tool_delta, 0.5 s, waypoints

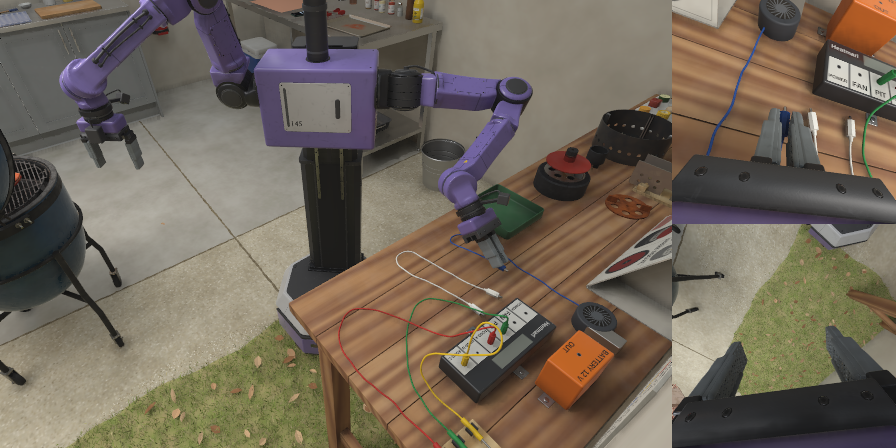R -566 547 892, 0 100 0, 99 0 -12, 94. L 372 738 702, 45 64 -62, -75 -12 -65, 13. Base. Camera 1644, -2 65 76, 100 3 0

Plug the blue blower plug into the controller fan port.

R500500500 L553533491492473417487 B500500500
